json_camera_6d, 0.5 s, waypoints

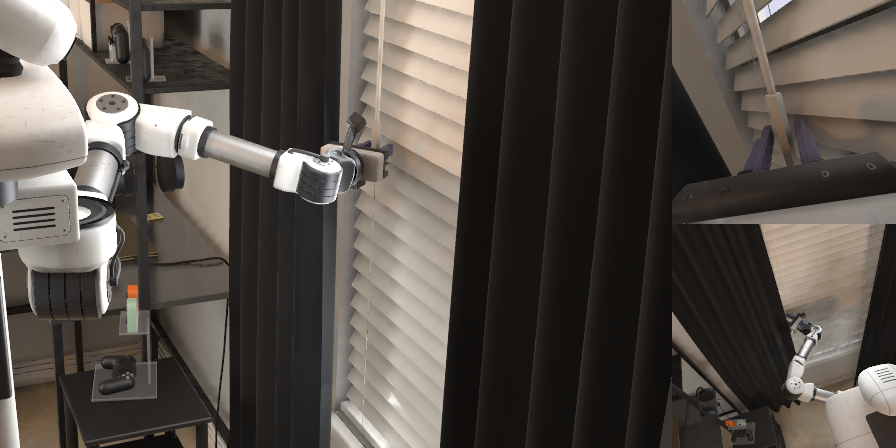R 76 -137 1829, 46 -29 84, 89 19 -42, 30. Camera 1742, 4 -94 -34
{"arm": {"position": [0.076, -0.137, 1.829], "rotation": [0.031, -0.938, -0.345, 0.887, 0.185, -0.423], "gripper": 0.030}}

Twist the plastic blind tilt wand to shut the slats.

{"arm": {"position": [0.076, -0.136, 1.830], "rotation": [0.031, -0.938, -0.344, 0.882, 0.188, -0.433], "gripper": 0.009}}
